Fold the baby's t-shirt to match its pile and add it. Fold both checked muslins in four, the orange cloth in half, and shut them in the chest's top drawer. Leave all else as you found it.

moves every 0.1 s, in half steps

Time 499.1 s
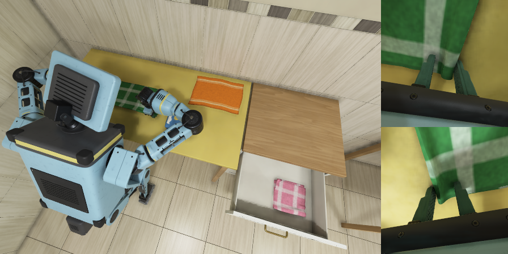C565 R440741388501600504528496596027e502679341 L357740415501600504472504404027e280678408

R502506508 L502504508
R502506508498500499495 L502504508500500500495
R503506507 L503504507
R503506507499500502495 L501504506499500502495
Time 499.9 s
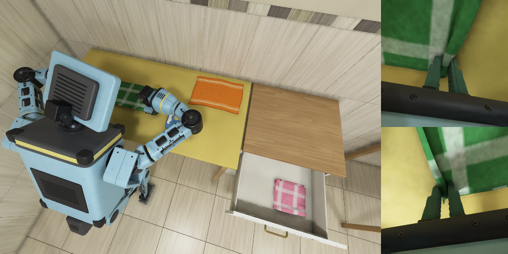C565 R440741390501600504528496596009e501679342 L357740417501600504472504404011e280679408

R505506508498500499493 L502506508499500502493
R505508508 L502506508499500502495
R503506507 L500506507500500500495
hold
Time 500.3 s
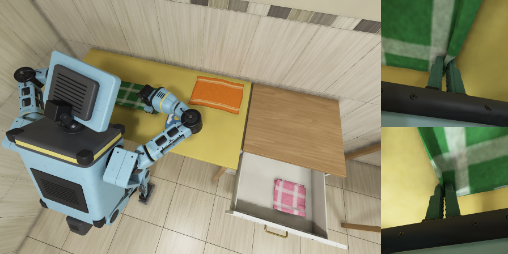C565 R441741391502600504528496596005e501679343 L358740418501600504472504404008e281679408

R502506504499500502490
hold
R502508501500500500500
hold
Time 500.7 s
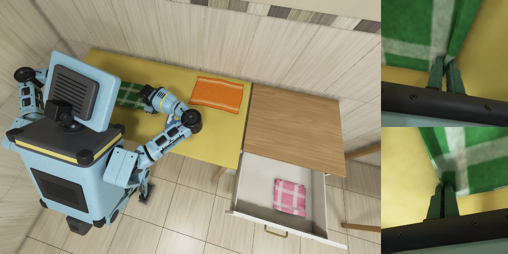C565 R441741391501600504528496596003e501679343 L358740418501600504472504404008e281679408

hold
hold
R500504496500500500513 L498504496500500500510
R499502490499500502529 L495502490500500500524
R498500484 L495498485
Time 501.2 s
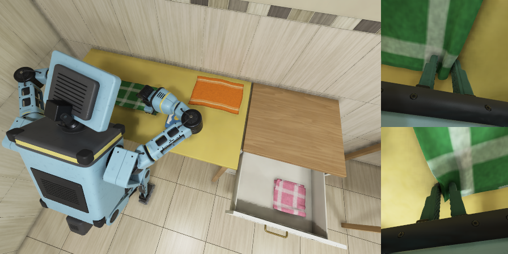C565 R441741390501600504527496596024e501679342 L357740417501600504472504404032e280679408

R496496483500500500514 L495494485500500500506
R496488488 L496488488
R498476496 L498476496
R504454517 L503456514
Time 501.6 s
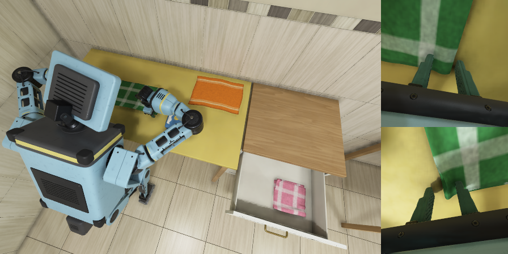C565 R440738388501600504527496596038e502678341 L357737415501600504472504404038e279678407

R509438537 L509442534e510472499
R513456554497500501500 L513456549497500501500e519474503
R516480563 L517480559
R521494574497500501500e474496533 L519496570496500502500
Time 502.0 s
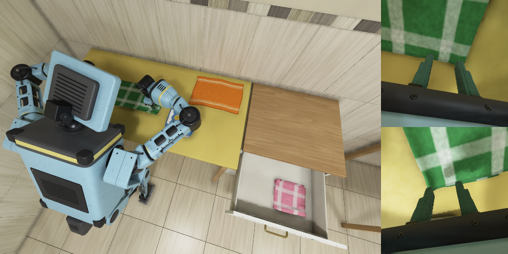C565 R443729398501600503528497596038e499674345 L359728424501600503472503404038e283673408

R522496581497500501500e469494537 L519498577
R522500583 L520500580497500501500
R522500583498500499500 L522502581
R522504581 L522506576
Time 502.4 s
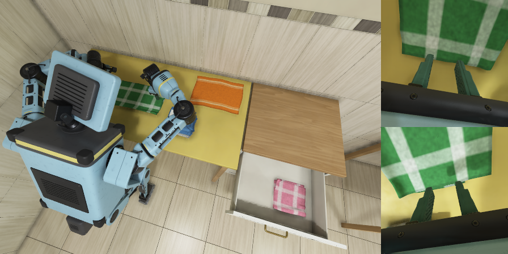C565 R447728417500600500528500596038e491674353 L363728442500600500472500404038e293675411

R521512578500500500500 L521512574
R521520578 L520520572e553512510
R518524571 L518524569e556508510
R511518545 L511518543e534508506
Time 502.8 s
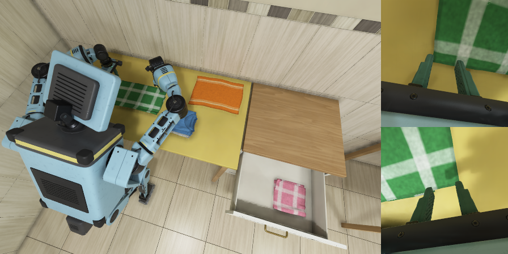C565 R452732433500600499528501596038e481678362 L368731457500600500472500404038e304677414

hold
L500500500
L500500500500500500500
hold
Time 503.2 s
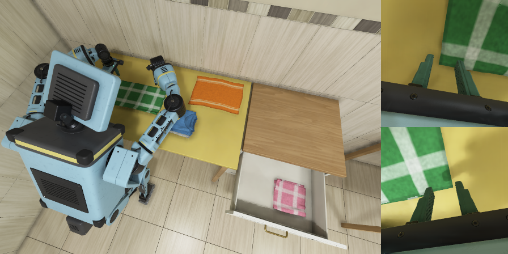C565 R452733435500600500528500596038e480678363 L368732459500600500472500404038e306678414

hold
R498516503497500501500 L498516499497500501500
R496530507494500501500 L497530501494500501500
R497534505 L499534502
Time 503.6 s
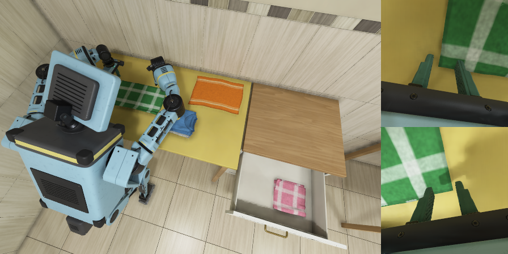C565 R452736436499600498528502596038e478680365 L368735459499600498472498404038e306680414

R499530502 L500530500
R500524500 L498522499
R500518500 L500518500
R500512500
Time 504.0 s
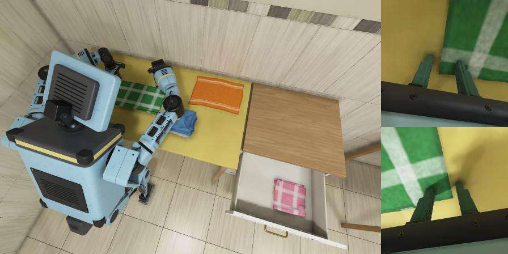C565 R452741436500600498528503596038e478683365 L368740459499600497472497404038e306683414

L500508500
hold
hold
R499504497500500500494 L499508497500500500494
R499504494500500500489 L499508494500500500489
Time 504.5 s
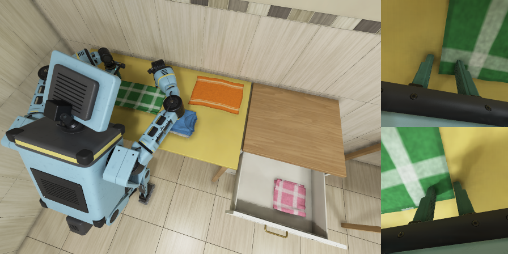C565 R451741435499600497528503596027e478683365 L367740459499600497472497404030e306683414

R499504494 L497508493
R498506496500500500495 L498510496500500500495
R499506494 L498510496
R499506494500500500495 L498510496500500500495
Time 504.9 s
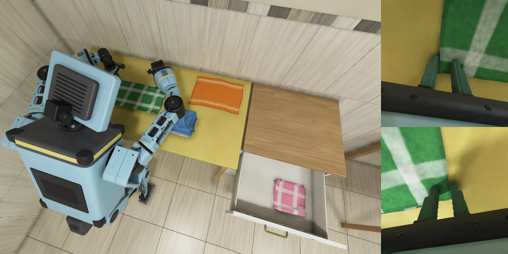C565 R451741434499600498527502596018e479683364 L367740458499600497472497404018e305683414

R499506494 L497510493
R499506494500500500496 L497508493502500501495
R499506494 L497508493
R500506496500500500493 L496508495500500500493
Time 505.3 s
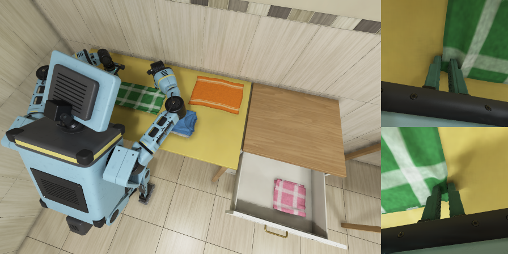C565 R451741433499600498527502596007e481683364 L367740457499600498472498404009e304682414

R500506493498500499493 L497508493498500499493
R499506494 L498512492
R499506494 L497512493499500502500
R499506497499500502500
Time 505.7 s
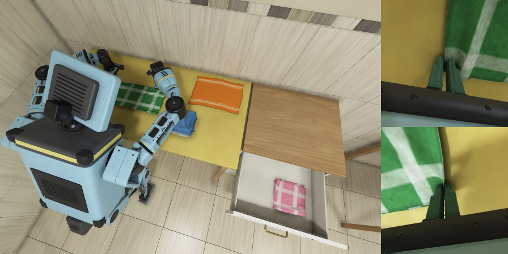C565 R450741432500600498527502596004e481682363 L367740456500600498472498404007e303682414

hold
hold
hold
R500482493492502502500 L496488495491500503500
R499458487483502504500 L494464491482500505500e517482499
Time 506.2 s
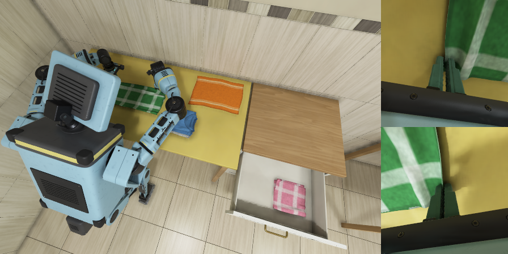C565 R450740432499600495528505596003e481682363 L366739455498600496472495404004e304682414

R496444488483500504495 L493448488482500505495e522472500
R494444484488500504500 L495444485487500506500
R494444480491500503500 L496446481491500503500
R493450474492500502500 L494450477494500501500
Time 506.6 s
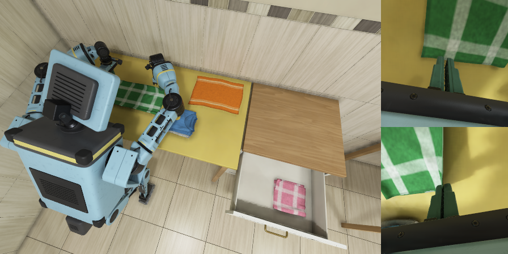C565 R449728428496599485527515595002e479676364 L365727452495599485472484405004e306676414

R491450473494500501500 L491448473494500501500
R491450470496500502500 L489450469494500501500
R495468478496500502500 L493468478
hold
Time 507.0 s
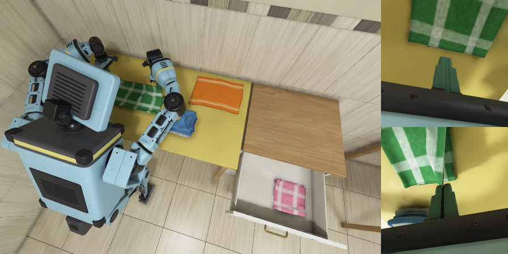C565 R448718422495598482527518594002e481672362 L363717446495598482473482406000e303672413

hold
hold
hold
hold
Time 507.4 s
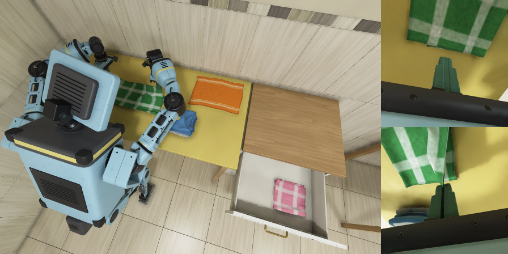C565 R448718422495598482527519594002e481672362 L363717446495598482473481406000e303672413

R500500500 L500500500
L502502504501500498515
L514510516507502497500
L525520528511502498528
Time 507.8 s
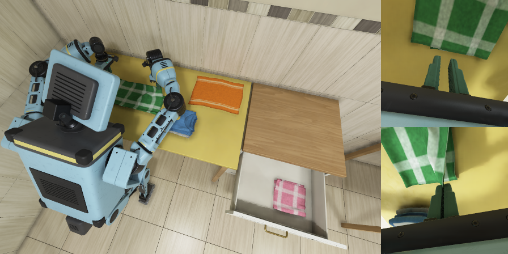C565 R448718422495598482527519594002e481672362 L365719449496599485472485405022e304673413

L528526530512502496500
L524528530513504494516
L520530525515504495500
L516532520512502496500
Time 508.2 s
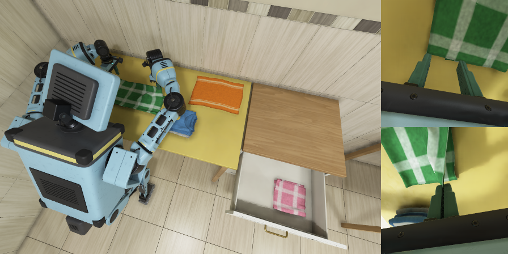C565 R448718422495598482527519594002e481672362 L370725454499600495469495405045e307676414

L514534516508500498500
L510536514
L508540510
L506542506e504516500
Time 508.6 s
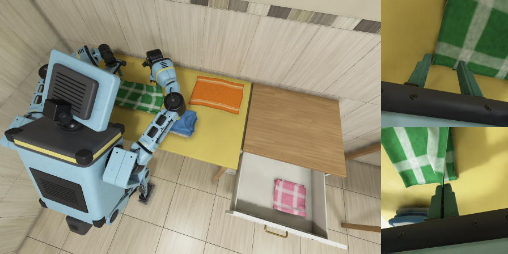C565 R448718422495598482527519594002e481672362 L372734457499600498469497405045e310680414

L503538502e502514501
L500532500e502510501
L500526500e502510501
L500518500
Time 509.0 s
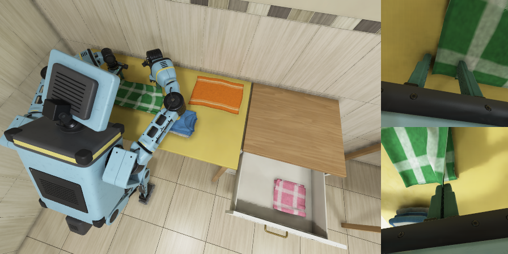C565 R448718422495598482527519594002e481672362 L373740458499600498469498405045e310682415

hold
L500508500
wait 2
L499508497500500500494
L497508493500500500488
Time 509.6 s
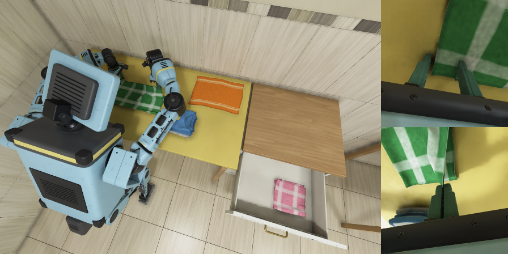C565 R448718422495598482527519594002e481672362 L373740457499600497469497405037e310683415

L497508491
L496508495501500498493
L497508493
L497508493500500500496
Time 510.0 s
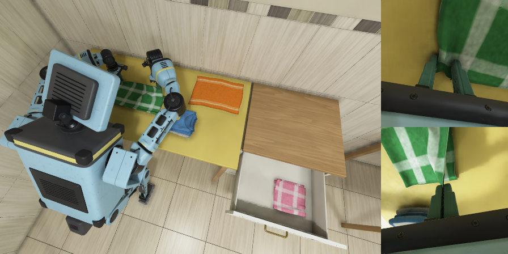C565 R448718422495598482527519594002e481672362 L372740456499600498469498405022e308683415

L497508493
L496508495500500500495
L497508493
L497508493500500500496
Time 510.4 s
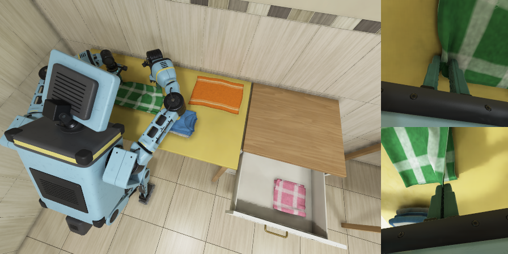C565 R448718422495598482527519594002e481672362 L372740454499600498469497405013e307683414

L497508493
L498508496500500500494
L497508493500500500494
L497508493
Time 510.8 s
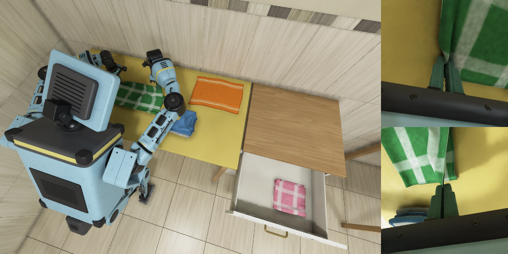C565 R448718422495598482527519594002e481672362 L371740453500600498469498405005e306683414

hold
L498508496
hold
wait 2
L498504499
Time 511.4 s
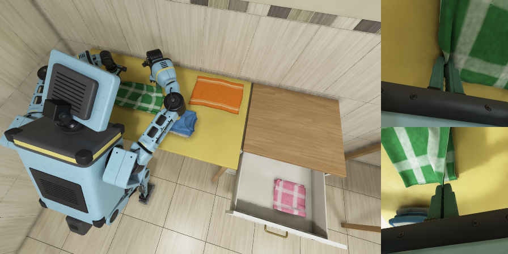C565 R448718422495598482527519594002e481672362 L371740453500600498469498405005e306683414

L498498499
L497484498497500501500
L495470497494500501495
L492460495493498503500
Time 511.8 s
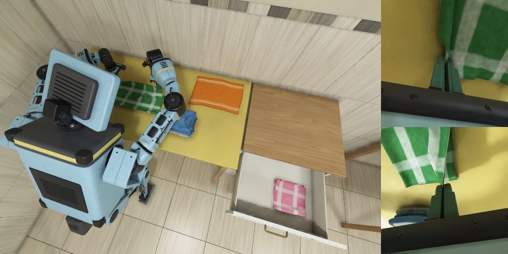C565 R448718422495598482527519594002e481672362 L370736452499600495469495405003e306681414

L488456492491498503500
L487454491491498503500
Re500498500 L488456490491498503500e501476498
L487458487491498503500e499474497
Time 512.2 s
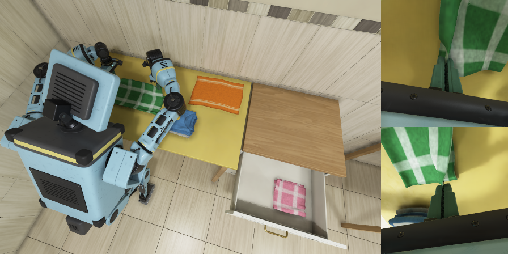C565 R448718422495598482527519594002e481672362 L368726450497599488471488405003e306677414

L485460486491498503500
L483460482491498503500
L483462482492498502500
L490476489
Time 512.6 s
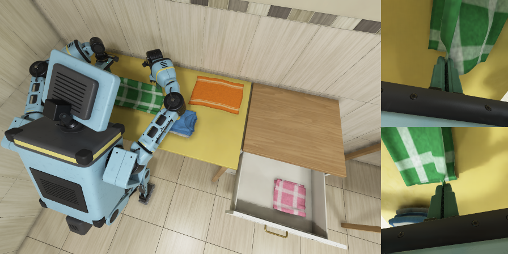C565 R448718422495598482527519594002e481672362 L364717446496598482473482406003e304673413

hold
L501502498499500502500
hold
L500500500
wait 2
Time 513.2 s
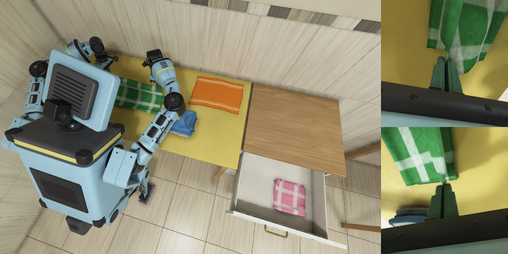C565 R448718422495598482527519594002e481672362 L364717446495598482473481406003e304673413

hold
R495480485 L490480489
R492460471 L484460477
R490454465 L482452469
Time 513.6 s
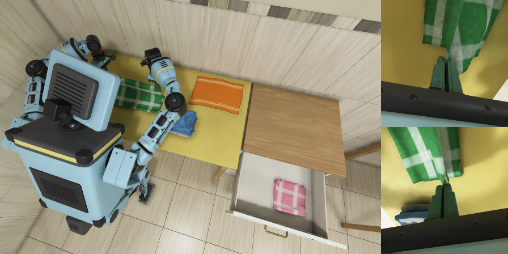C565 R447712418494598482527519594002e482670360 L362712443495598482473482406003e301671412

R489460462500500500500e516472479 L483458467500500500500
R490462460504500498500e518460471 L484462466503500499500
R490464460507500497500e521464468 L486462460506500499500
R491466456507502497500 L485466457508500498500
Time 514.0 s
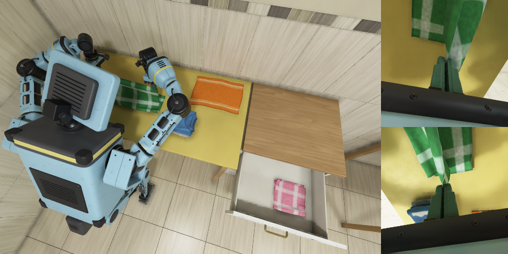C565 R444704410496599486527514595002e486663354 L359703434496599486472485405003e294667410

R489468455507502497500 L485468457508500498500e463476483
R487474454507500497500 L484474454508500498500
R488478452507500497500 L484478451508500498500
R488482452508500498500 L484482451508500498500
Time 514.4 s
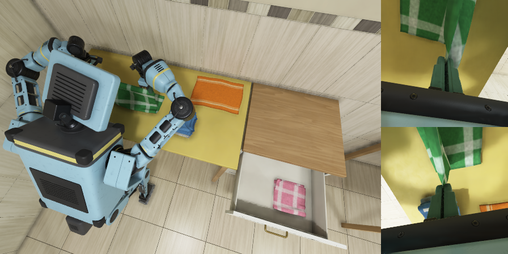C565 R441699399497600492528508596002e491659347 L356698424498600493472493404003e287663407

R487486451509500497500 L484486451508500498500
R486488448509500497500 L484488451509500497500
R486490448509500497500 L482490450511500498500
R486492448509500497500 L482492448511500498500e471486482
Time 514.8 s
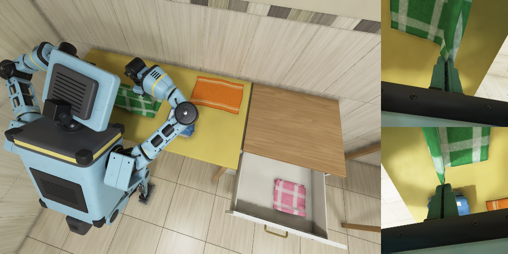C565 R438696388500600500528500596002e496657341 L353696413500600501472501404003e280661404

R486496448512500496500 L483494449511500498500e470486480
R486500448512500496500 L483500449511500498500e475492484
R486508448510500495500 L485508450511500498500e474496485
R487516451510500495500 L483516453509500497500
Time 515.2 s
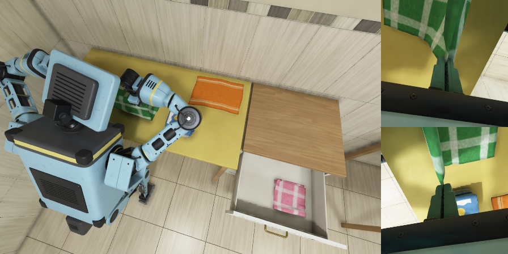C565 R434697377503600509528490596002e499655335 L350696402503600509472510404003e274659400

R487524454509500497500 L484524454509500497500
R490534460506500499500 L487534461507500497500
R492540468503500499500 L491540470
R495528482 L494528484
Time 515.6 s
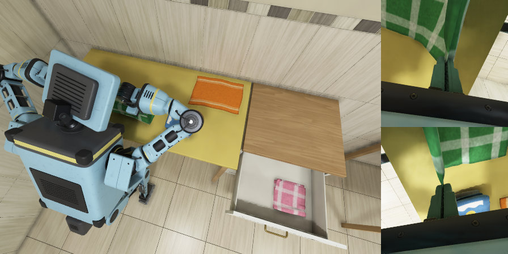C565 R432704369503599514528486595002e501657332 L348704394504599513472514405003e270661398

R500510496
L498502499
hold
hold
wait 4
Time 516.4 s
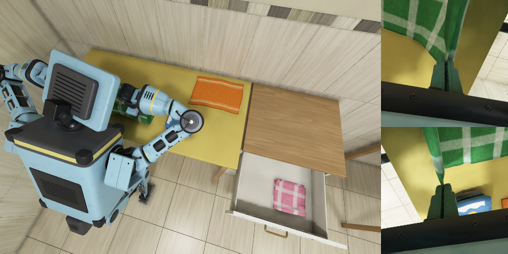C565 R432705369503599513528486595002e501658332 L347704394504599513472514405003e270662398

R492508490496504500500 L488526485493502503500
R486516481492506502500 L478550471487506506500
R485514486492506502500 L478544476484506506500e485518497
R490504493492506502500 L485524490487506506500e489512498
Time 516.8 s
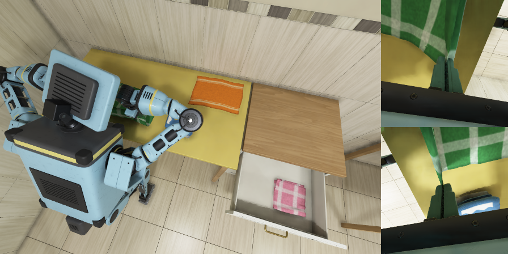C565 R430707366502600509531491595002e500658334 L344711389502600505469505405003e267665398

R496490502493504503500 L496498514492504505500e499506502
R501480513494502501500 L503478533496502502500e503498502
R504474519 L508468543
R505474522496500500500 L511468550
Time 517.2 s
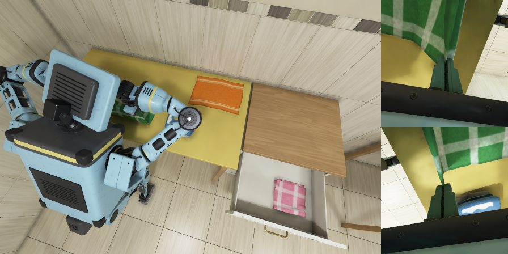C565 R429703368501600505533495594002e499656335 L345708395501600501467501406003e268665398

R508476524496500500500 L512472548499500502500
R510480528496500500500 L513474546
R511486531494500501500 L513480549499500502500
R512490534493500500500 L513486549
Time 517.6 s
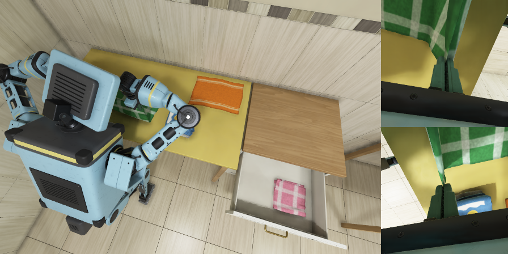C565 R431699374500600502533498595002e498656337 L347702405500600500467500405003e272664401

R514498538493500500500 L513494549496500502500e521498511
R516504541490500501500 L513502549492500502500e526498512
R517508547490500501500e490506520 L514508548491500503500
R520512551490500501500e489508521 L514512548491500503500
